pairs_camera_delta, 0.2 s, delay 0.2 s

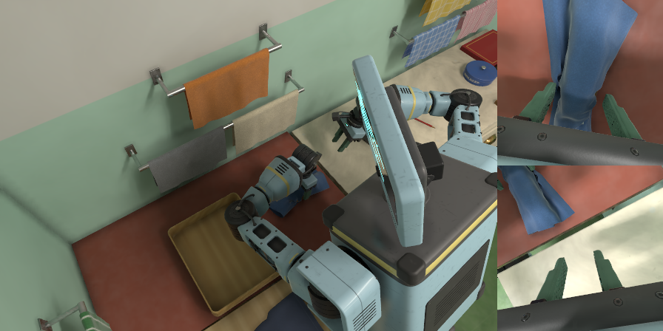R 350 -83 1377, -30 62 73, -30 -78 55, 40. L 196 90 1351, 3 57 82, 54 68 -49, 70. Base. Camera 1220, -3 -55 -83

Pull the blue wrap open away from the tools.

R: rotation rx=+0.1 ry=-0.1 rz=-0.1 | L: position x=-17 y=-11 z=-26 grip=-2 | base forward=+0 left=+0 turn_left=+0.0
